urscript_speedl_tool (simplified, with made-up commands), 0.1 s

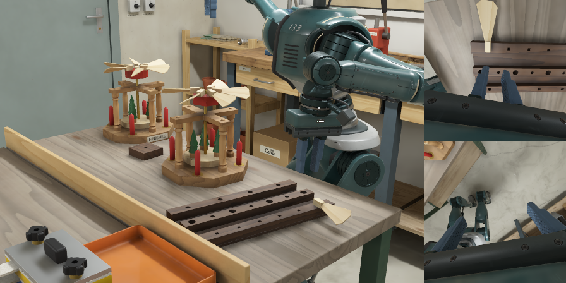R -6 141 1840, 0 100 0, -17 0 99, 110. L 204 391 1007, -7 100 0, -94 -6 -33, 24. Base. Camera 500, 0 32 95, 100 -1 0

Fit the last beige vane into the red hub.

right: speedl(in_tool([0.000, 0.000, 0.000, 0.00, 0.00, 0.00]), a=5)
right: rq_move(0)
left: speedl(in_tool([0.091, -0.050, 0.081, -0.01, 0.03, -0.50]), a=5)
left: rq_move(199)
set_base([0.000, 0.000, 0.00])
